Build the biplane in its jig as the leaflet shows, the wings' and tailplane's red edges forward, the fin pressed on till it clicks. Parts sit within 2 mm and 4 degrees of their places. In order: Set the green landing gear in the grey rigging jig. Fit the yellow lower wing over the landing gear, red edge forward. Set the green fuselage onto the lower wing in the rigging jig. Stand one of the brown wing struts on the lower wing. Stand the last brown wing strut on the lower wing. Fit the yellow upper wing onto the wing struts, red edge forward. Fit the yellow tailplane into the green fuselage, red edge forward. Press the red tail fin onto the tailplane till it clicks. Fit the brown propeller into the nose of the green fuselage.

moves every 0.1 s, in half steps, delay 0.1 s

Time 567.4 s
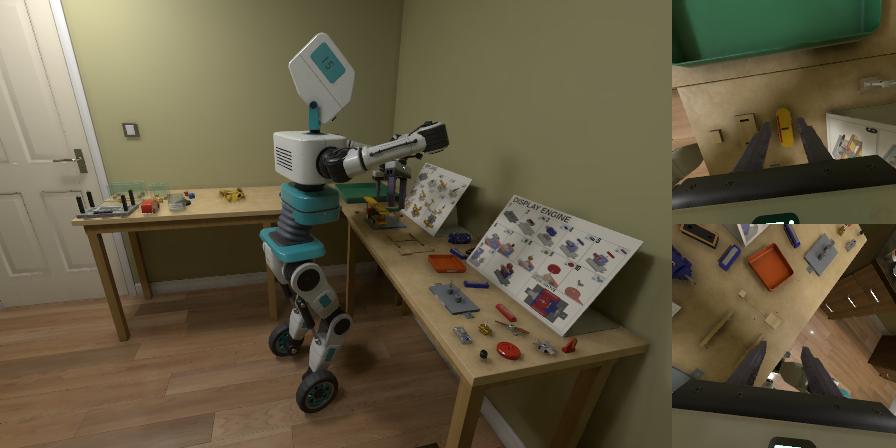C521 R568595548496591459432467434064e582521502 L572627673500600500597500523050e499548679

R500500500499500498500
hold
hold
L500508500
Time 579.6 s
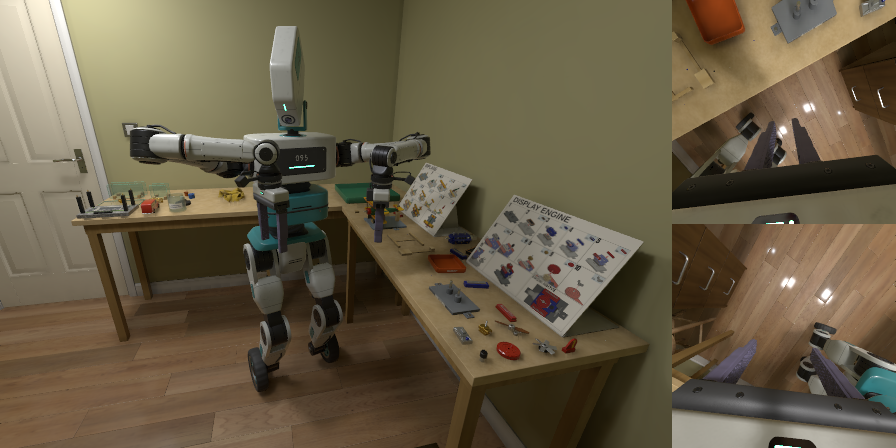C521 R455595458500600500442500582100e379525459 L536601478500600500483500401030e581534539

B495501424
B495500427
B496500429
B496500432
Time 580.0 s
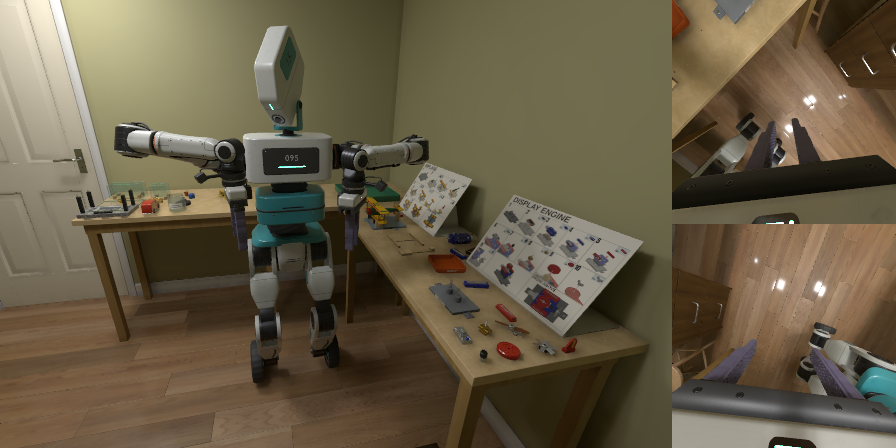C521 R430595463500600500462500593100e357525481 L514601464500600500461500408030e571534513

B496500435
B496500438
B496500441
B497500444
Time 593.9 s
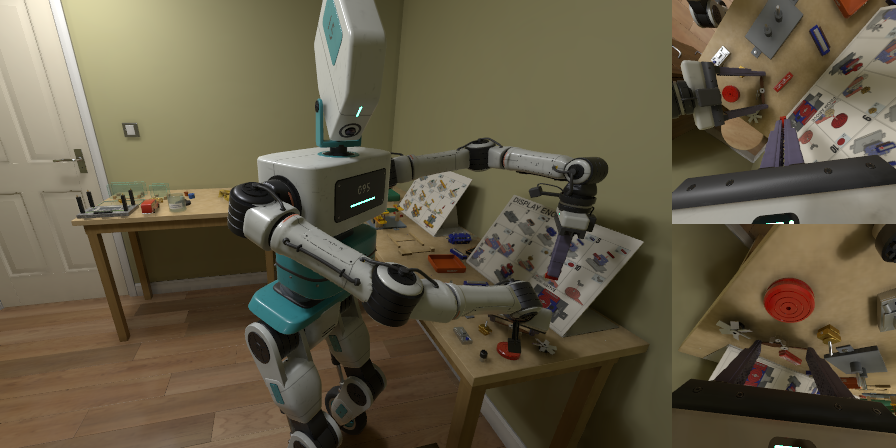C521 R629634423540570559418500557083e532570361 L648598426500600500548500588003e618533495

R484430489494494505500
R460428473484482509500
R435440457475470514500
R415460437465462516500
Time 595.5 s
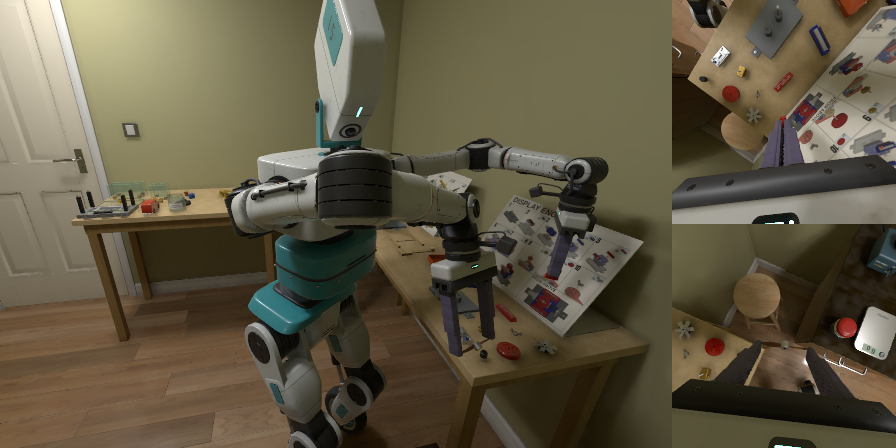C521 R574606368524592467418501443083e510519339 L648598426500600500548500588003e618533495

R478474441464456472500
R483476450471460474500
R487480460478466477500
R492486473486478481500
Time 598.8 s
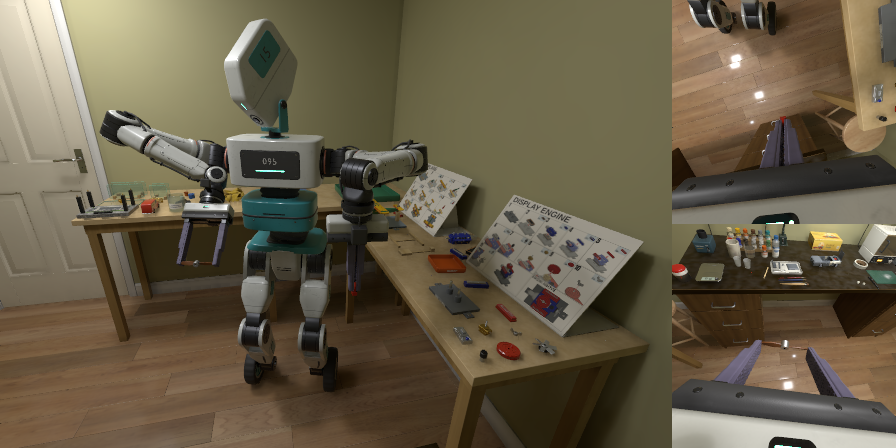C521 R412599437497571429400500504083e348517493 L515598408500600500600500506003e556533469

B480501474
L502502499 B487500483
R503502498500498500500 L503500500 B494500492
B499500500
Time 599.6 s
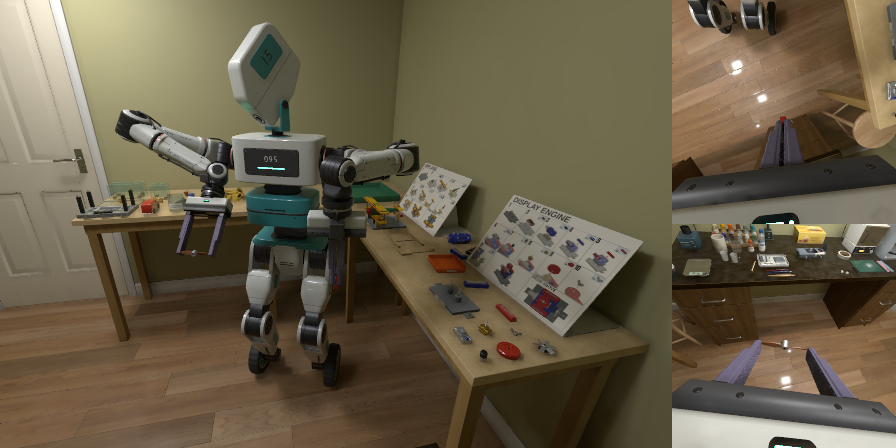C521 R409600446494571430400500508083e347517502 L510598413500600500600500501003e556533474

L503502500 B497500529
B496500534
R503500500 B496500540
B496500545
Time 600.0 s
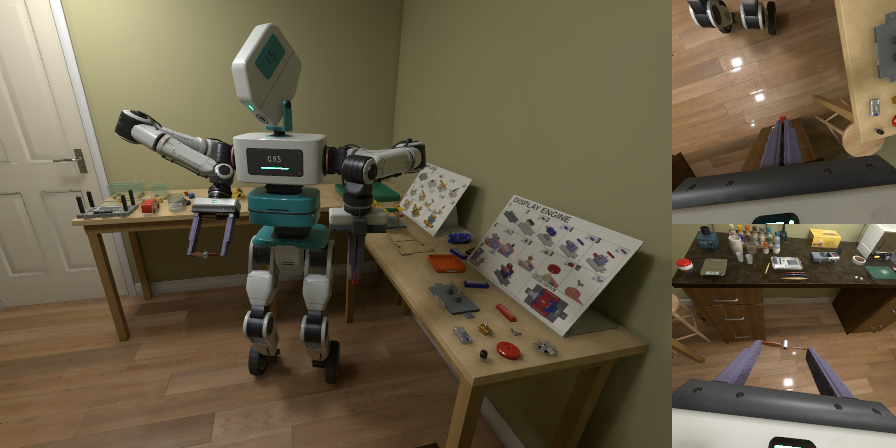C521 R420600444501571429400500498083e354517493 L524598420500600500599500511003e565533486

B495499549
B494499554
R500498500 B494500558
B494500562
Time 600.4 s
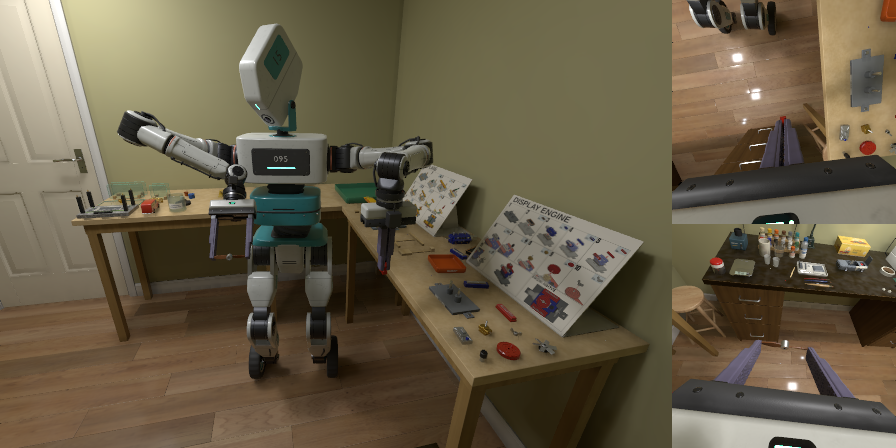C521 R439600442512571430402500483083e367517479 L545598435500600500596500526003e575533508

L503500500 B494500566
B494499570
B493499572
B492500575
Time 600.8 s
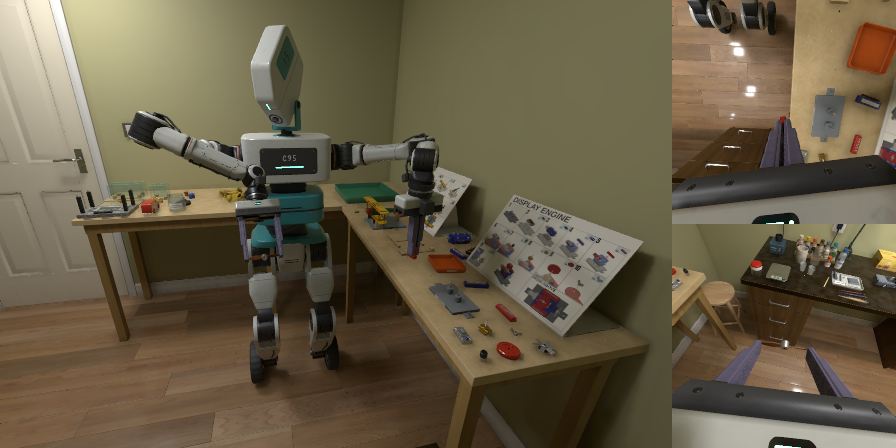C521 R464599444526571435407500463083e386516465 L569598459500600500589500546003e584533538

B492500578
R501500502 B493499580
L500500500502498499500 B493499581
B492499582
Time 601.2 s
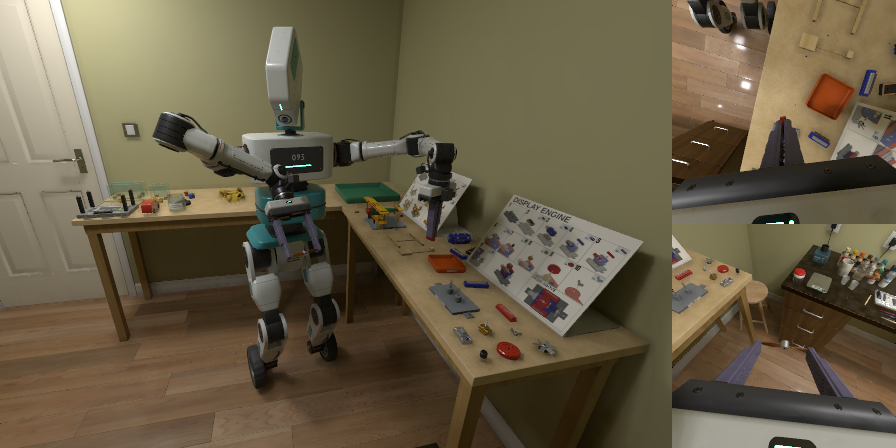C521 R492599453541571443419500441083e412516454 L590598493500600500575500566003e585533573

B492500583
B492500584
B492499584
B491499583
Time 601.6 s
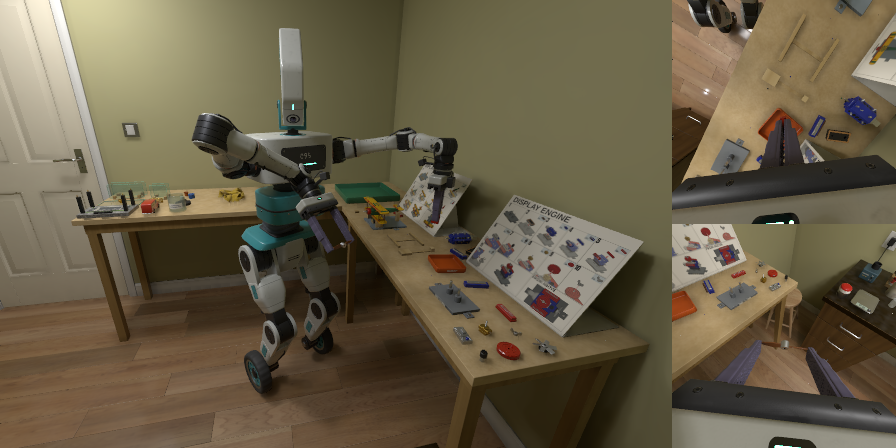C521 R518599469555571455437500422083e440516450 L603598534500600500555500584003e577533609

B492499583
B492500582
B492500580
B492499578
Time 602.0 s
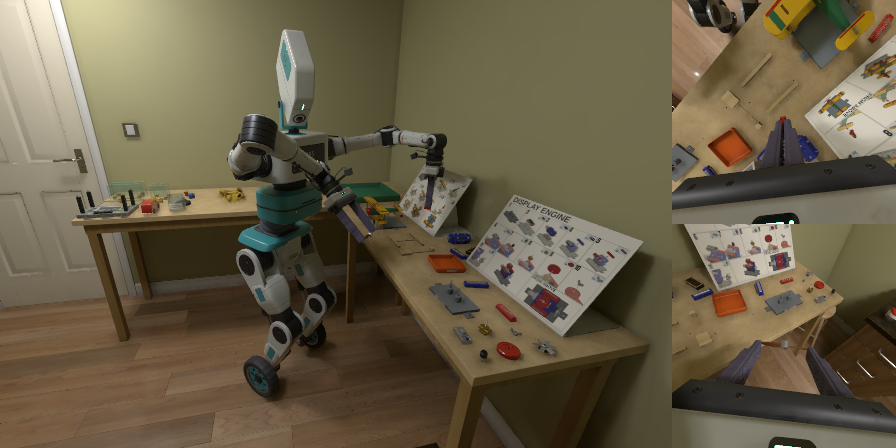C521 R541600495565571473461500408083e468516453 L604598581500600500529500596003e561533642

B493499576
B493499573
B493500570
B494500567
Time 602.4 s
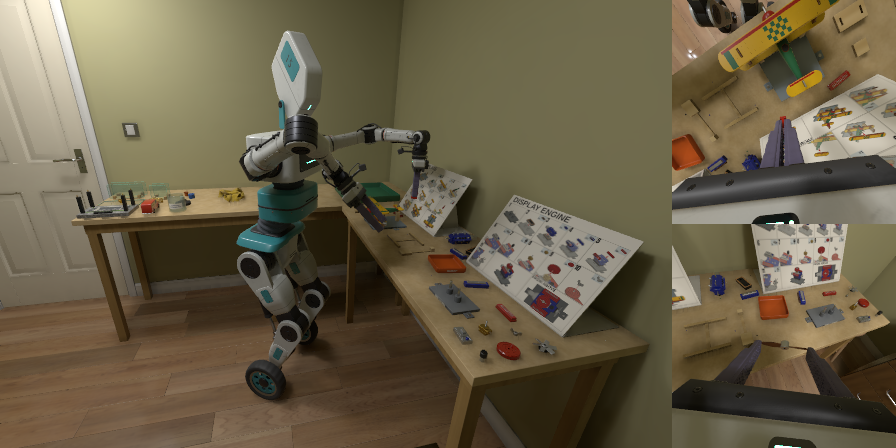C521 R552600516569571486481500402083e492516462 L597598613500600500509500600003e539533667

B494500564
B494499560
B495499555
L499500498 B495500551
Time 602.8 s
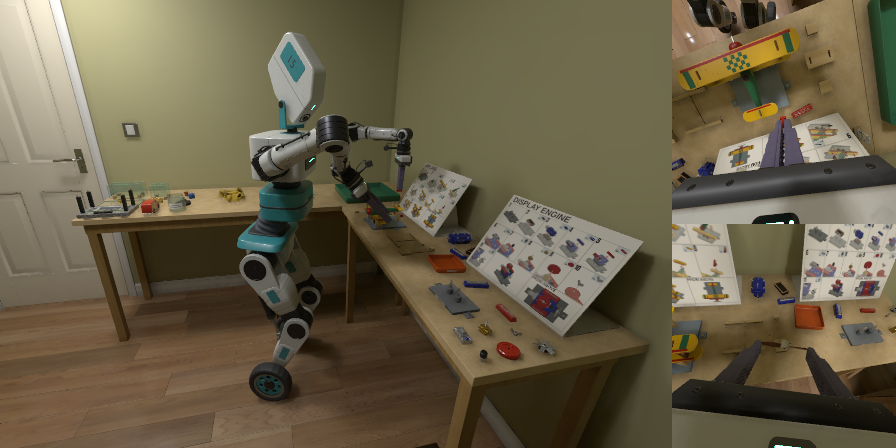C521 R559599538571571500500500400083e510516473 L584598642500600500490500599003e518533683

B496500546
R499500498 L500500500 B496500541
B496500536
B497500531
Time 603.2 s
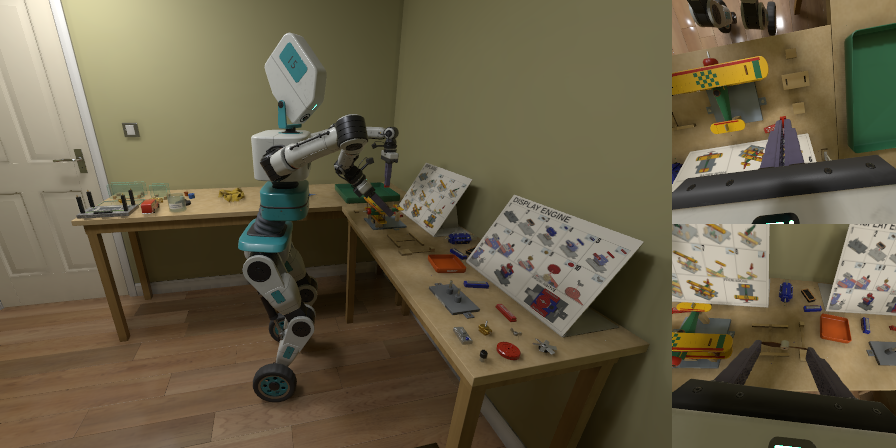C521 R561599554570571510514500401083e520517483 L571598660500600500476500597003e501533692

L502500499500502500500 B498500526
B498500520
B498500514
R500500497 L500500497 B499500508
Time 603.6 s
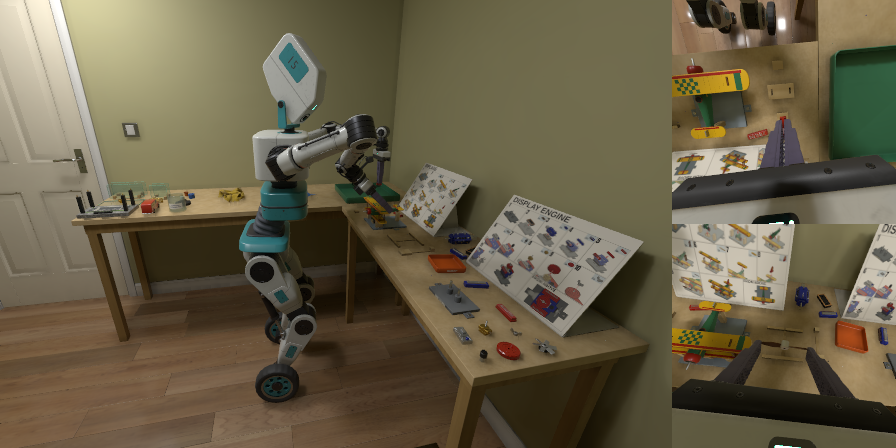C521 R561599563569571515521500402083e525517488 L564598669500600500470500595003e493533695

hold
R500500500
hold
hold
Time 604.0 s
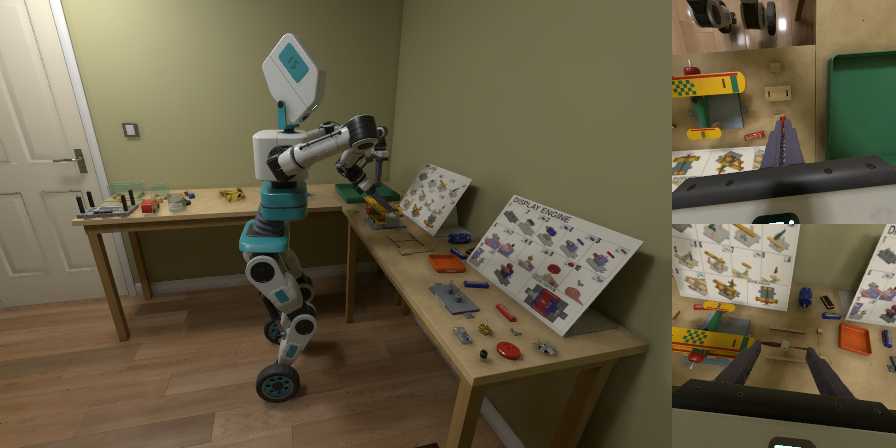C521 R561599564569571516522500402083e526517488 L563598670500600500469500595003e493533695

R500500500
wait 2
L503502490
L509504478
L519508458500502500500
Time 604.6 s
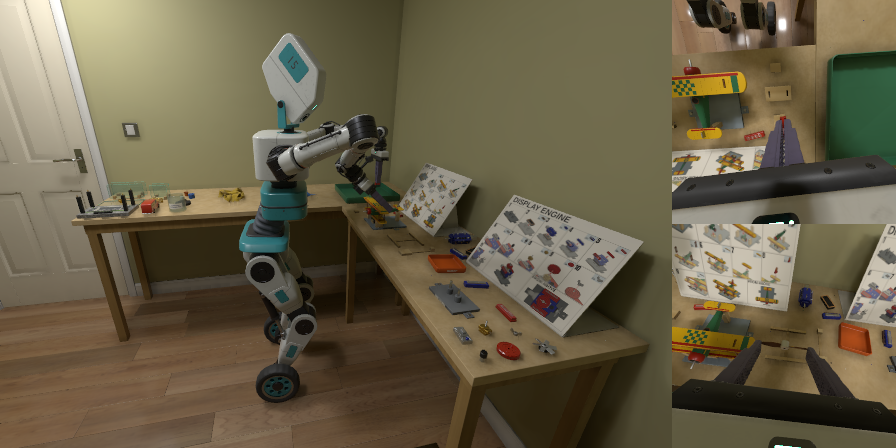C521 R561599564569571515522500402083e526517488 L563598669500600500469500595003e494533694

R500500500 L527512440500504500500
L535516421500504500500
L541516409499504498500
L544518402499504498500
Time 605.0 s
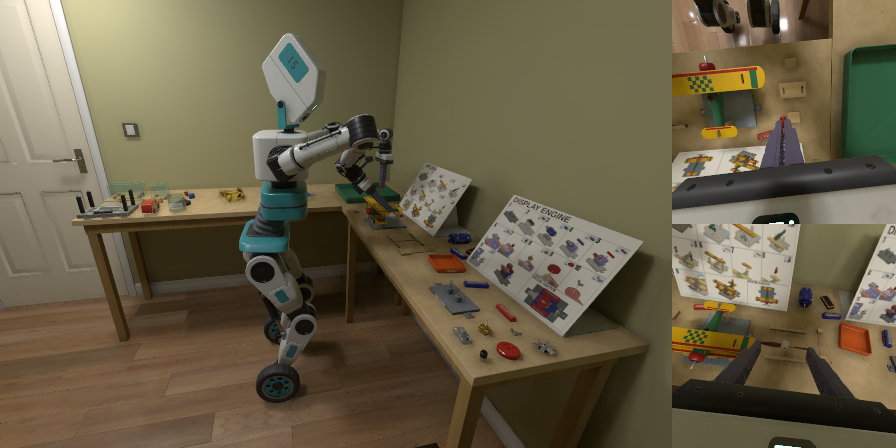C521 R561599564569571515522500402083e526517488 L570601654499600500472500596003e504534684

L544520402499504498500
L544520402502504499500
L543518408500506497500
L535516421
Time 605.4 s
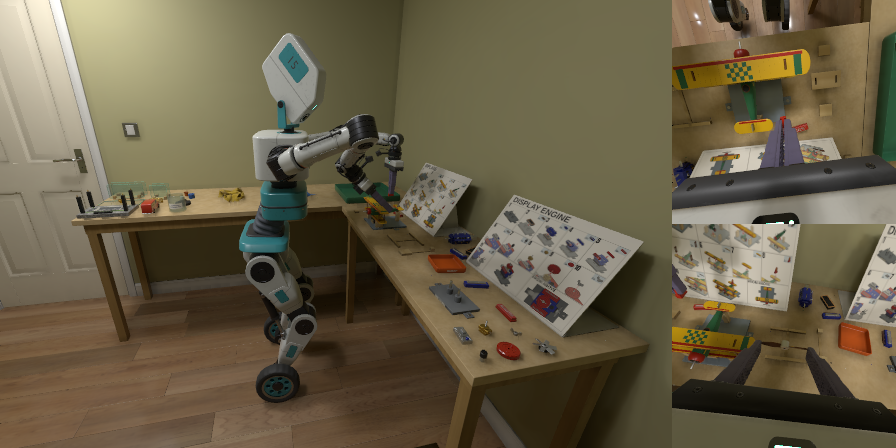C521 R561599564569571515522500402083e526517488 L580605632499600500475499597003e515537666

L527516442499502498500
L516516465
L508518484
L502512496
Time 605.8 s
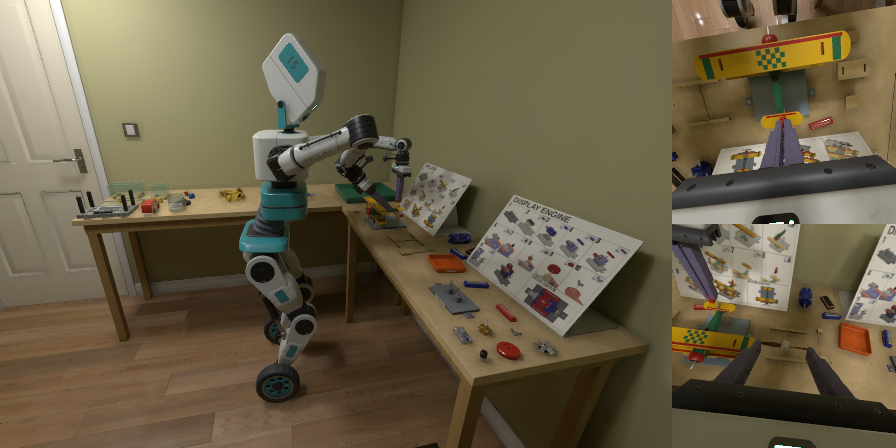C521 R561599564569571515522500402083e526517488 L585609621500600500476500597003e519539657

hold
hold
hold
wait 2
L500504500
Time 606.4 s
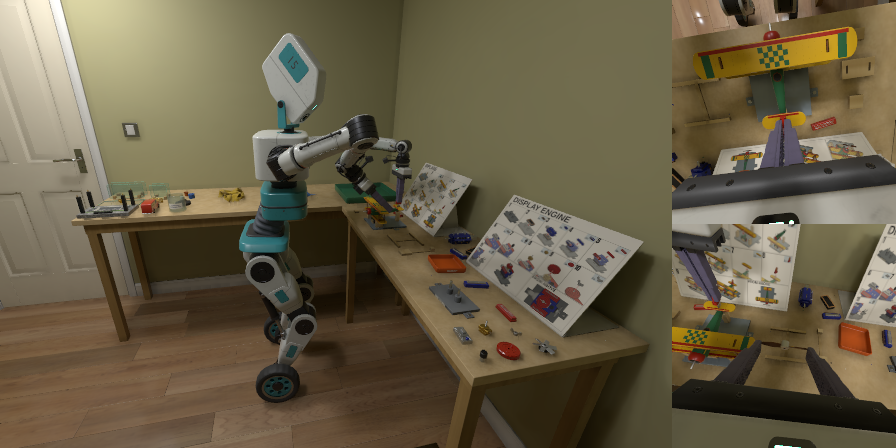C521 R561599564569571515522500402083e526517488 L585610621500600500476500597003e519540657

L500506500500502500500
L500508500
L500508500
L500510500
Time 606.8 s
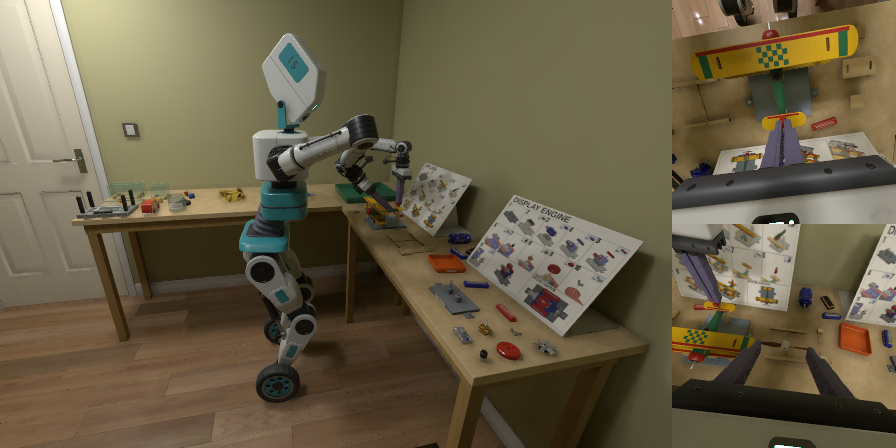C521 R561599564569571516522500402083e526517488 L585612621500600500477500597003e519541657

L500512500
L500512500
L500510500
L500510500
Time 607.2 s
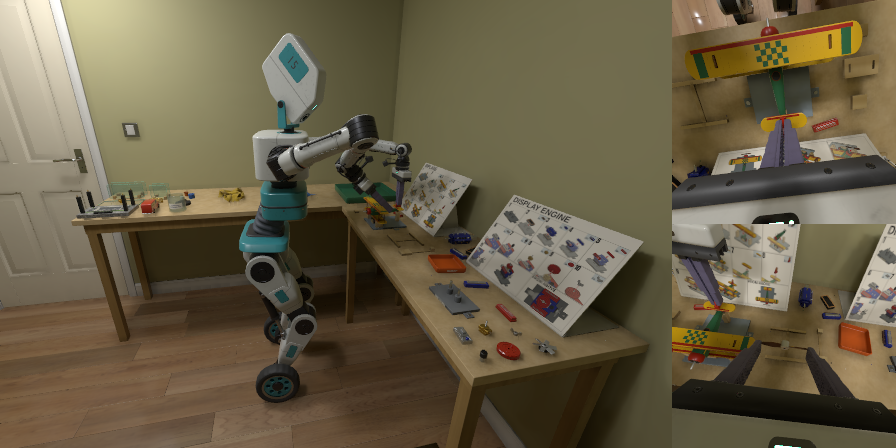C521 R561599564569571516522500402083e526517488 L585614621500600500477500597003e519542657

L500514500
L500516500
hold
hold
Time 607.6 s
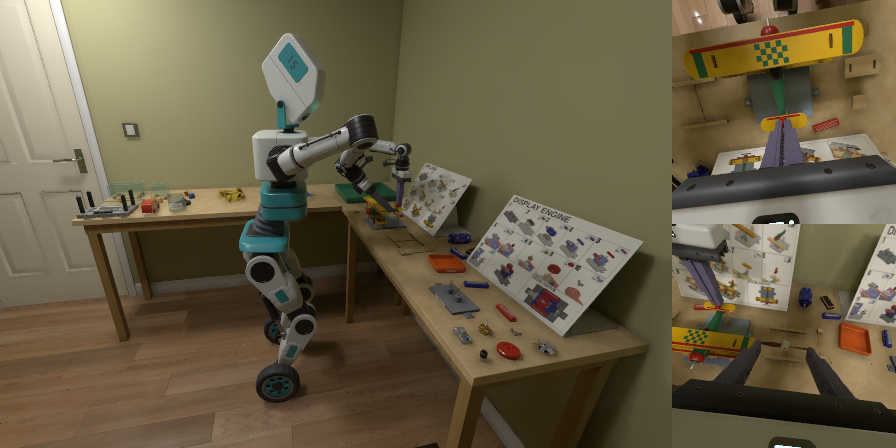C521 R561599564569571516522500402083e526517488 L585614621500600500477500597003e519542657

hold
L500508500
L499502498500500500527
L499500498
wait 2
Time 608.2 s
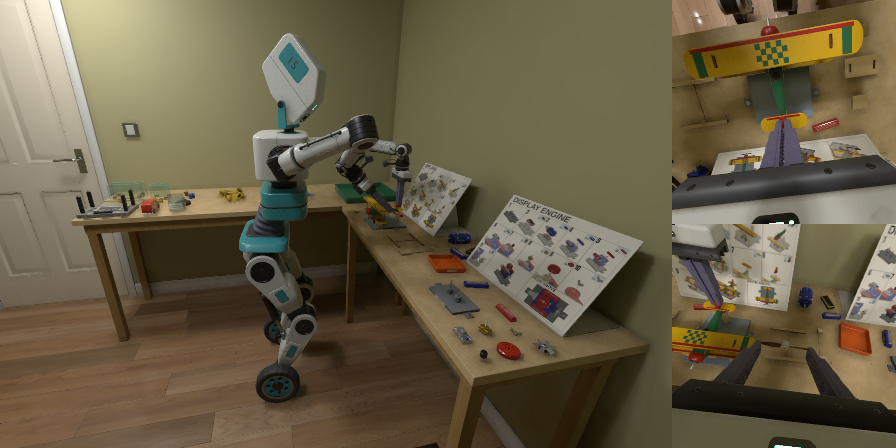C521 R561599564569571515522500402083e526517488 L585614621500600500477500597005e519542657

hold
hold
R498500501 L501498502
R494504509 L500488500
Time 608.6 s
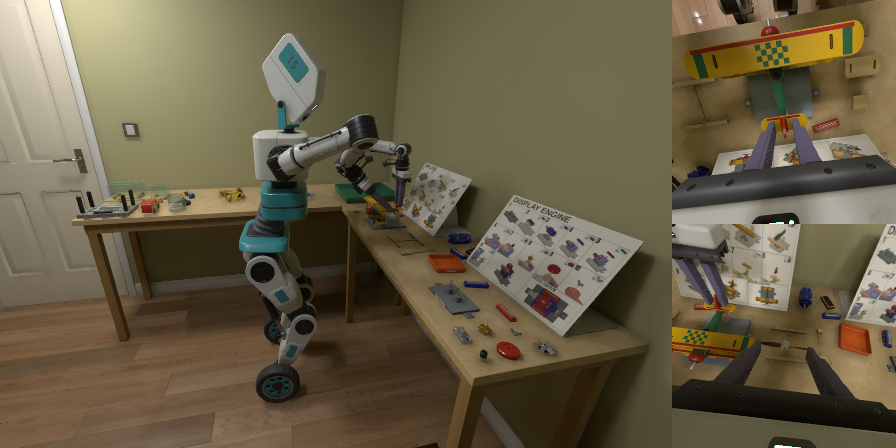C521 R561599564569571516522500402083e526517488 L585614621500600500477500597030e519542657

R488508521 L500472500
R480514540 L500446503
R470520560 L495426506
R461528577 L483426520
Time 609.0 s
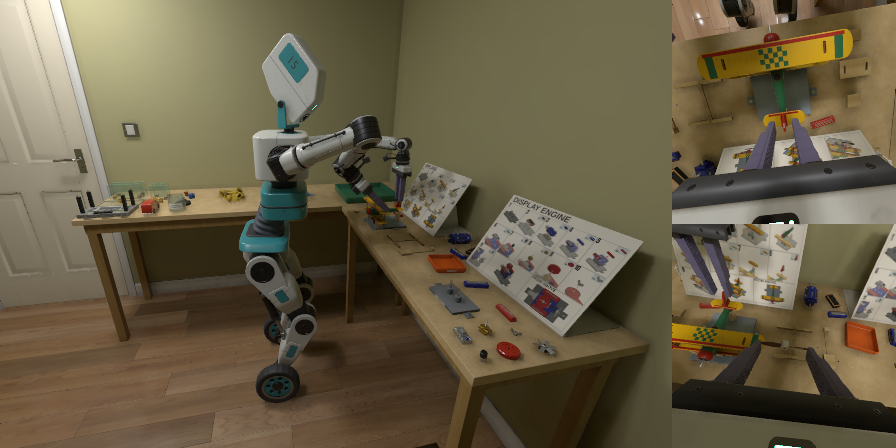C521 R557602573569571515522500402083e530518500 L584603621501600500477500597030e518536658

R452532589501498502500 L466438538
R449534596 L446466561e463472580
R448534597 L429492579e447482600
R449534596 L421506587
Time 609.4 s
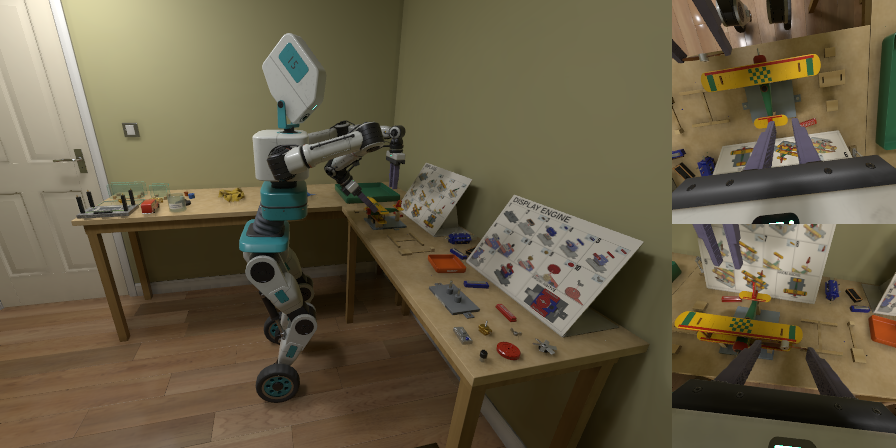C521 R546610593568571516522500402083e534525527 L573595634501600500477500597030e510530675

R452536589500498500500 L419512589
R463544568 L421514587
R477550542 L422514586
R488544521501498502500 L429514579
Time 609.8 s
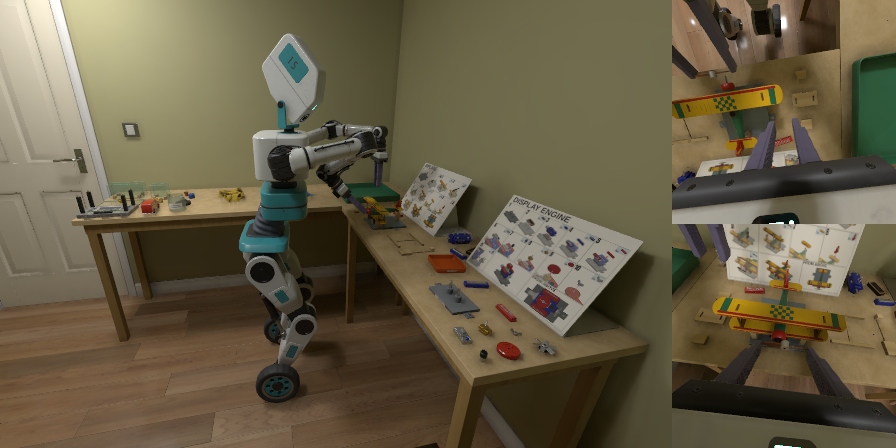C521 R537621609568571516523500403083e531534546 L554598655501600500477501597030e493532695

R496530508 L439512566
R500516500 L459508546
L478506527
L488502511
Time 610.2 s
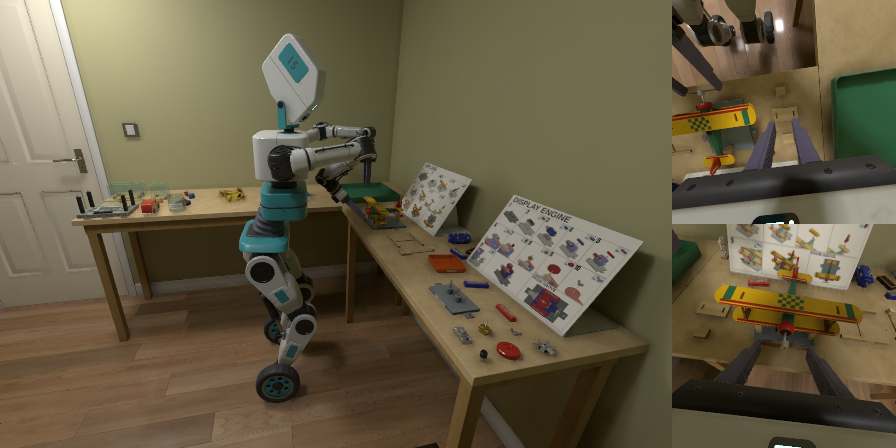C521 R537623609568572517523500403083e531537547 L546599664501600500477501597030e482535703

hold
L500500500
R500500500
hold
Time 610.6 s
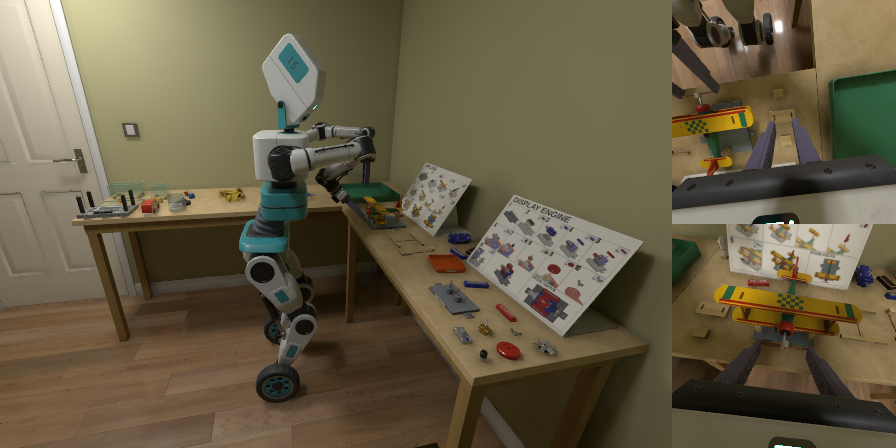C521 R537623609568572516523500403083e531537547 L546599664500600500477500597030e481535703

hold
R497500500
R496500501
R494498502498500501500
R495496504498500504500
R498496504498500504500
